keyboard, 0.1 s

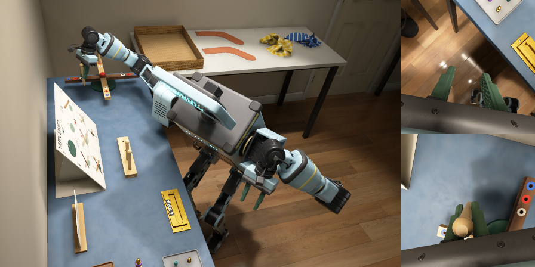R -479 987 1505, -20 96 -21, -72 0 69, 13. L 285 954 755, -21 94 -28, -80 0 61, 44. Base. Camera 1147, 8 65 75, 99 -12 0

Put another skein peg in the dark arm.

R> a13 f2 w19 e5 x13
